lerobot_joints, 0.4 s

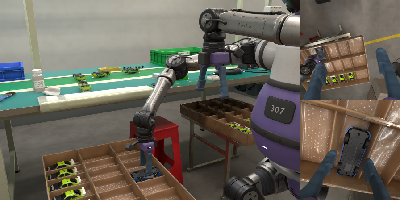R joints 78 36 -115 69 -87 56 36, 549 -308 502, -1 1 -100, -4 -100 -1, 55. L joints 105 7 -86 85 104 -97 80, 444 -30 876, 0 0 -100, 0 100 0, 100. Torso joints 20. Camera 963 601 1074, -42 -87 -27, -90 44 -2
{"right_j1.pos": 77.6, "right_j2.pos": 36.2, "right_j3.pos": -115.2, "right_j4.pos": 68.5, "right_j5.pos": -87.1, "right_j6.pos": 56.2, "right_j7.pos": 35.8, "right_grip.pos": 55, "left_j1.pos": 104.7, "left_j2.pos": 6.7, "left_j3.pos": -85.8, "left_j4.pos": 85.1, "left_j5.pos": 104.1, "left_j6.pos": -96.9, "left_j7.pos": 79.8, "left_grip.pos": 100, "t1.pos": 19.6}

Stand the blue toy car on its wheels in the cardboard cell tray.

{"right_j1.pos": 74.9, "right_j2.pos": 34.8, "right_j3.pos": -115.2, "right_j4.pos": 66.0, "right_j5.pos": -87.5, "right_j6.pos": 54.2, "right_j7.pos": 35.2, "right_grip.pos": 55, "left_j1.pos": 104.7, "left_j2.pos": 6.7, "left_j3.pos": -85.9, "left_j4.pos": 85.1, "left_j5.pos": 104.1, "left_j6.pos": -96.9, "left_j7.pos": 79.8, "left_grip.pos": 100, "t1.pos": 19.6}
